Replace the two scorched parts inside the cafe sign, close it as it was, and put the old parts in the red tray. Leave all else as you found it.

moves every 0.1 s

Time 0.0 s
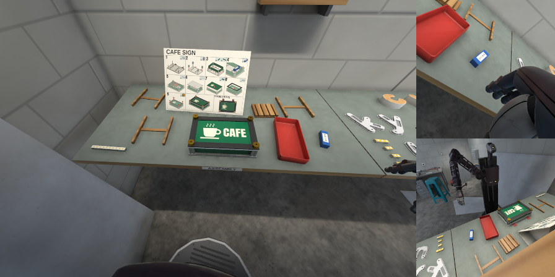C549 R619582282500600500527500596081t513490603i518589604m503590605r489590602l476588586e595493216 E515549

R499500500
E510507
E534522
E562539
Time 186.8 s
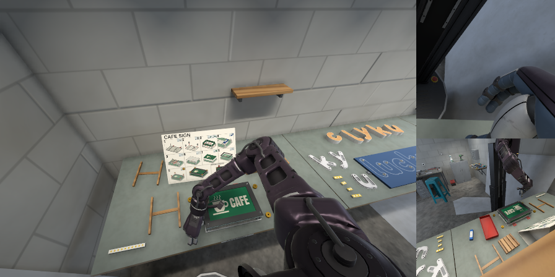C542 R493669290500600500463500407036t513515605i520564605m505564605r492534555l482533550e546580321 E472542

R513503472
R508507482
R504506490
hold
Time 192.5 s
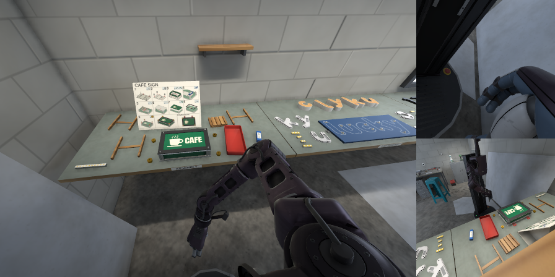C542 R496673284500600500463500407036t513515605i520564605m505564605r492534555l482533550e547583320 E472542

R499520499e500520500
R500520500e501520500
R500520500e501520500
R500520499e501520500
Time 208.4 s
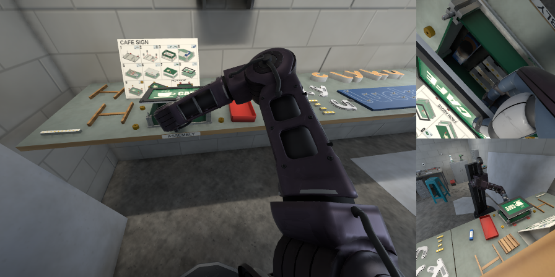C542 R475564380485472595506596529007t513536603i517556605m503556605r489552602l477552592e535524321 E472542

hold
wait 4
Rt501518491
hold
hold
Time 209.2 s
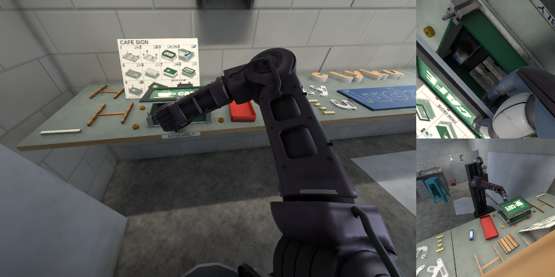C542 R475564380486472595506596529007t513536603i517556605m503555605r489552602l477552592e535524321 E472542

hold
hold
R500497499
Re502502499
Re502504498
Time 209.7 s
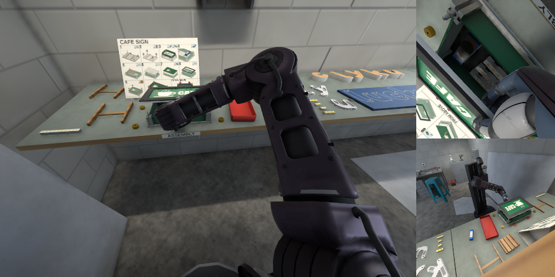C542 R475563380486472595506596529007t513536603i517556605m503555605r489552602l477552592e535523321 E472542

Re503506497
Re503507497
Re504508497
Rt500518492e504509496
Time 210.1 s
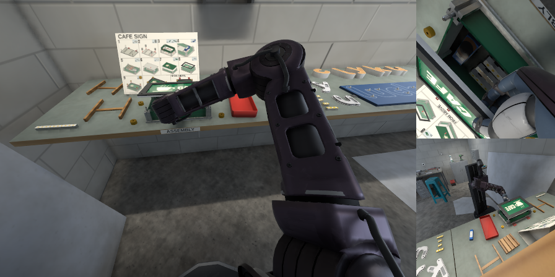C542 R475558380485472595506596529007t513536603i517556605m503555605r489552602l477552592e536521320 E472542

Re504510495
Re504511495
Re504511495
Re503511495
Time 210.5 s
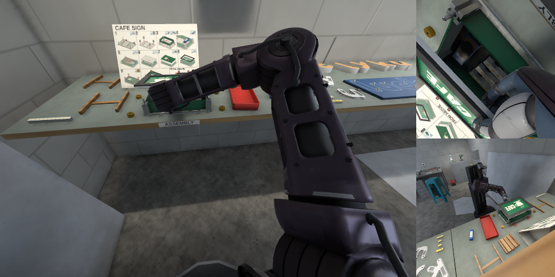C542 R475548380486472595506596529007t513536604i517556604m503555605r489552602l477552592e537516318 E472542

Re503511495
Re503512495
Re503511496
Re502509497
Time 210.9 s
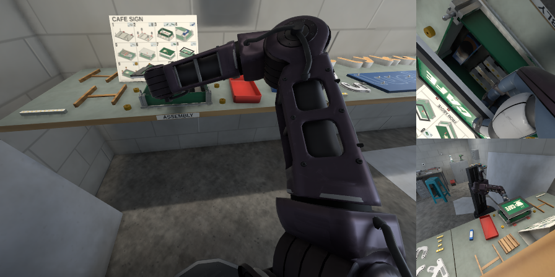C542 R475541380485472595506596529007t513536604i517556604m503555605r489552602l477552592e538513316 E472542

Re501507497
R499499498r501496498
Re501504499
hold
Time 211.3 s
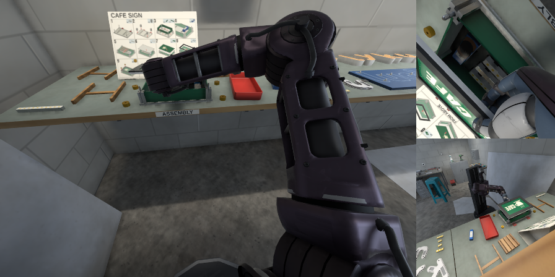C542 R475537380485472595506596529007t513536604i517556604m503555604r490552601l477552592e539511315 E472542

Rr500497499
R500498499
hold
hold
hold
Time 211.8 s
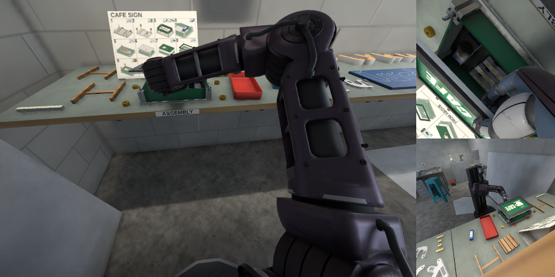C542 R475537380486472595506596529007t513536604i517556604m503555605r489552601l477552592e539512315 E472542

hold
Ri500488496
hold
hold
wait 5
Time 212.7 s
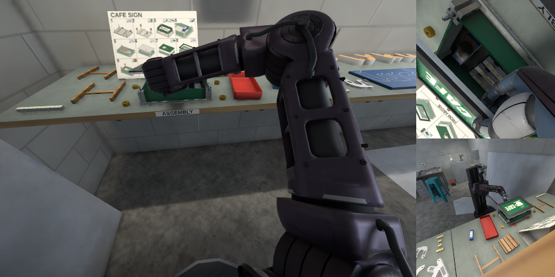C542 R475537380486472595506596529007t513536604i517556604m503555604r489552601l477552592e539512315 E472542

R507496498502499500500
R516494498502498500500
R530491498502497501500
R540490497502497501500e545501493
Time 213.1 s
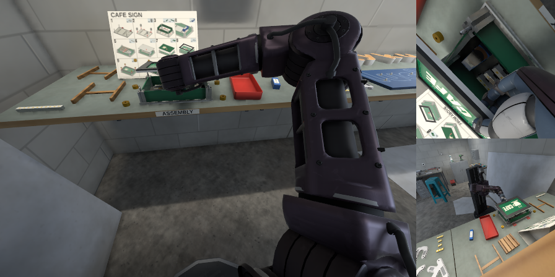C542 R484535380482471594504595530007t513536604i517556604m503555604r489552601l477552592e547512314 E472542

R547491497502496500500e552505489
R549494497502496500500
R550497497502496500500e558526489
R550498497503496500500e556537489
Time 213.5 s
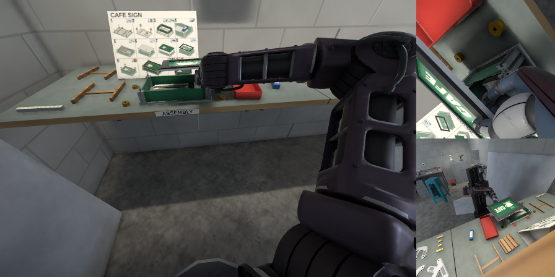C542 R504533379476470592503595531007t512536604i517556604m503555604r489552601l477552592e570517309 E472542

R551498497503496501500t501518492e555544485
R552498497503496501500e551545479
R552498496503496500500
R551498496502496500500
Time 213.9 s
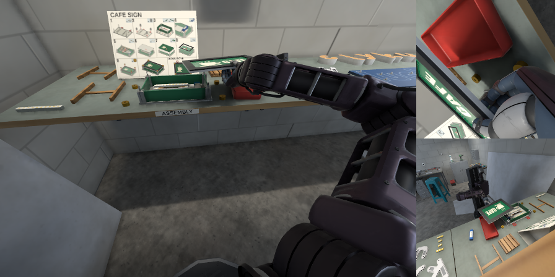C542 R526533377471468590501594534007t513536604i517555604m503555604r489552601l477552592e591535301 E472542

R549498497502495501500
R549498498503496501500
R548498497503496500500
R548498497502496500500
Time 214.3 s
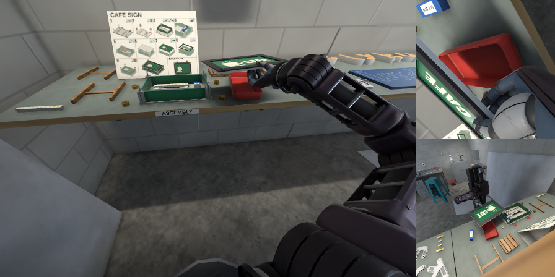C542 R547533376465467588498594535007t513536604i517556604m503555604r489552601l477552592e602551289 E472542

R548498497502496501500
R549498497503496501500
R550498497503496500500m501491497e505528482
R551499498502496500500
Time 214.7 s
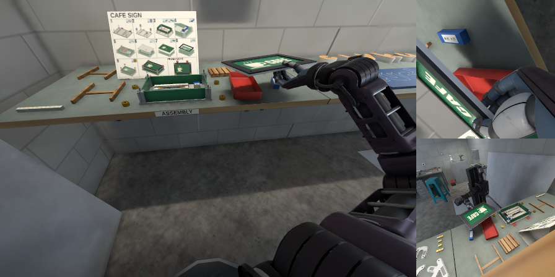C542 R568533375460465585495593536007t513536604i517555604m503555604r489552601l477552592e606564281 E472542

R550498498502496500500
R550499498503496501500
R548500497503496501500
R547503497502496500500i500489497
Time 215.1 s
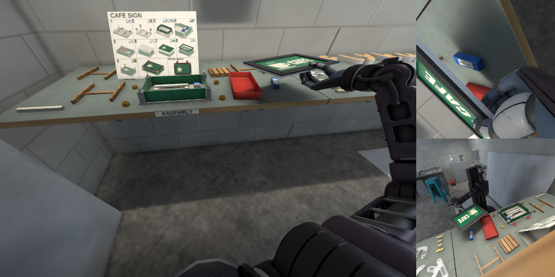C542 R590534374455463581492592537007t513536604i517555604m503555604r489552601l477552592e607569277 E472542

R544510498502496500500
R538518499502497501500
R532527499502498501500
R527535498502498500500
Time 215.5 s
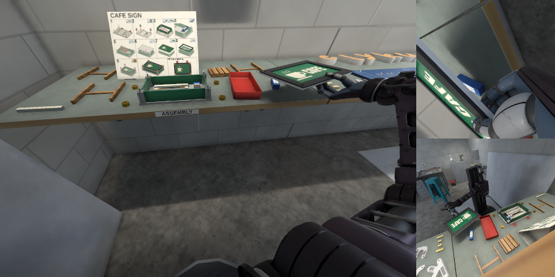C542 R606544374451462578490592538007t513536604i518555604m503555604r489552601l477552592e607570276 E472542

R522538498501498500500
R519537498501498501500
R514531499
R508525499
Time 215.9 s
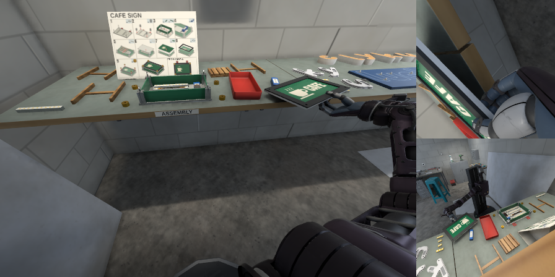C542 R614559373449461577488592538007t513536604i518555604m503555604r489552601l477552592e606575274 E472542

R503518500501500500500t501518492
R500514500
R498509499
R498506499t501514495i500491498m500493498r500498499
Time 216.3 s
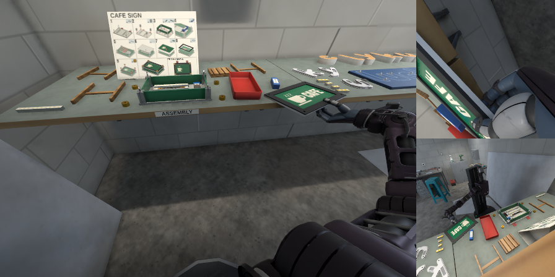C542 R614565373449461577489592538007t513536604i518556604m503555604r490552601l477552592e605577273 E472542

Rt500505498i500497499m500498499r500499500
Rt500499500i500501500m500501500r500501500l500501500
Rt500497500i500503500m500504500r500504500l500504500
Rt500495500i500505500m500506500r500506500l500506500
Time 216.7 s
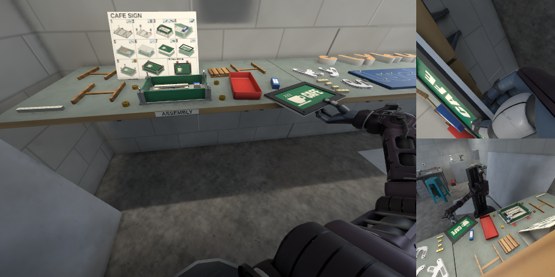C542 R614565374449461577488591539012t513533604i518558605m503557604r489554601l478555592e605578273 E472542

Rt499484500i500510501m500509501r500508500l500509500
Rt499486500m500504500r500505501
Ri500502500m500500501r500503501
Rt500496500i500495500
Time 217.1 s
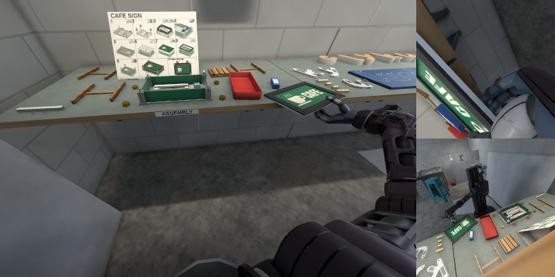C542 R614565374449461577488591539032t512519604i518565605m503562605r489561602l478562592e605578273 E472542

Rl499501500
Rm500499500
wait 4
R498499500
hold
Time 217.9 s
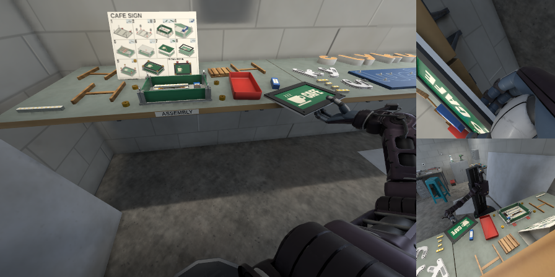C542 R614565374449461577488591539030t512518604i518560605m503561605r489561602l477563592e605578273 E472542

hold
hold
R503500494
R507500487
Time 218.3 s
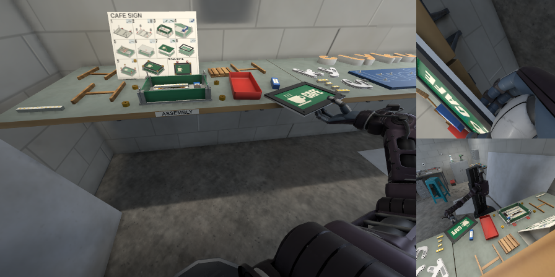C542 R615565373449461577488591539030t512518604i518560605m503561605r489561602l477563592e605578273 E472542

R512499478
R516499472
R514500475
R509500482e504499488
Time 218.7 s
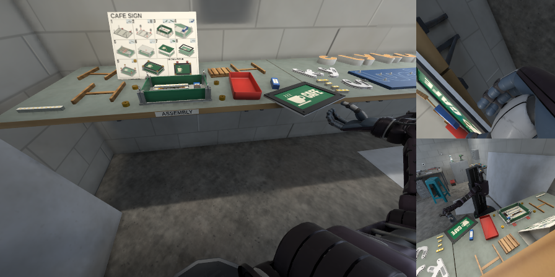C542 R621565363450461577488591539030t512518604i518560605m503561605r489561602l477563592e606580267 E472542

R504499491e503497493
R501499497e501498498
Re500499501
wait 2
Rt500497501i500504501m500502500r500499499
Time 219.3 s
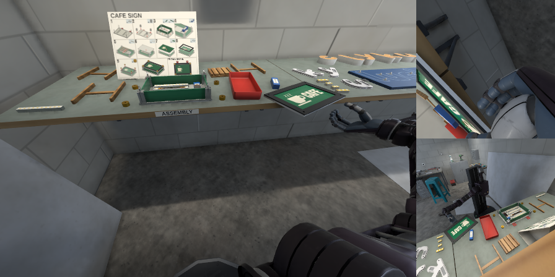C542 R622565361449461577488591539030t512518604i518560605m503561605r489561602l477563592e607579264 E472542

Rt500488502i500514502m500509501r501489494l501495499
Rt500479500i501522500m501519501r501477481l504481491
Rt501476498i502521498m502524500r502475465l506470474
Rt501482497i502516497m502520499r503485462l504477465
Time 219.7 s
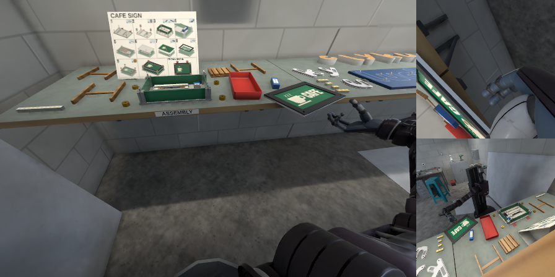C542 R622565361449461577488591539073t513497605i519583606m505582607r492535576l481537576e607579264 E472542

Ri501509498r501496473l503489469
Rr500499490l501499484
Rt500498500r500500498l501500495
Rr500500498l500500498
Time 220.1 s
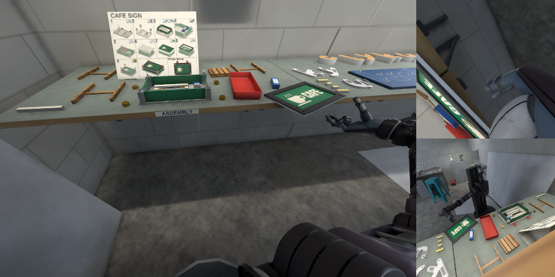C542 R622565361449461577488591539081t513490603i520590604m505589606r492533558l482532553e607579264 E472542

Rr500500498
Rl500500498
R499497500r500500499
R498495500
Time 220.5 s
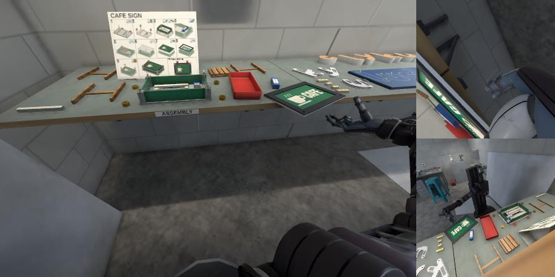C542 R622564361449461577488591539081t513489603i520590604m505589606r492534556l482532551e607579264 E472542

R497491499
R494488498499502499500
R485489496495506498500
R475492494492510496500
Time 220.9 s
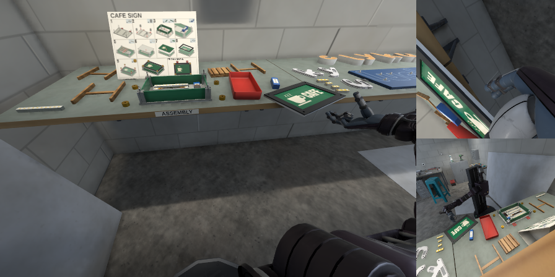C542 R618560360453466581492593535081t513489603i520590604m505589606r492534556l482532551e608578261 E472542

R470494492491512496500
R469496492491512496500e504493477
R470497492490512497500e504489483
R470498492490512498500e504487489
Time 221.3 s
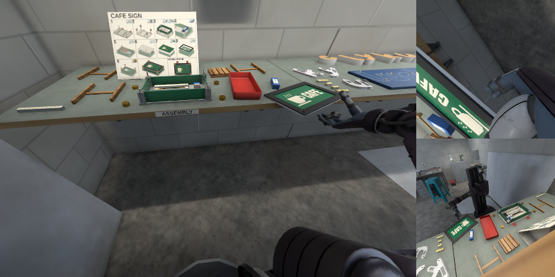C542 R606560357468480592503597522081t513489603i520589604m505589606r492534556l482532551e610574251 E472542

R469498493490512498500
R469498493490512498500
R467498493489512499500
R468498493489512500500
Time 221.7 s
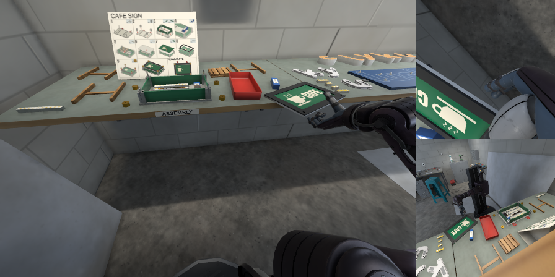C542 R594559354484495599508599506081t513489603i520589604m505589606r492534556l482532551e612567251 E472542

R467498493489513500500e503478518
R467498493489513500500e501472524
R470498494490512500500e501473523
R475499495492510501500e498476523
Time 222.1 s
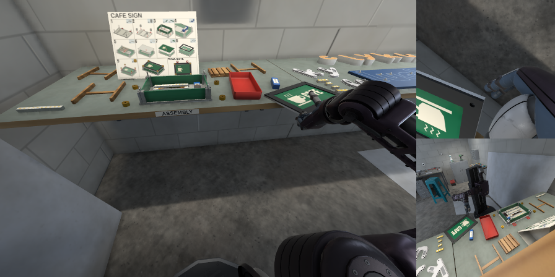C542 R583559351500508600508599492081t513489603i520589604m505589606r492534556l482532551e613557260 E472542

R478499495493509501500
R479498495493508501500e496461513
R479499496493508501500e493453512
R479500496493508501500e490455513
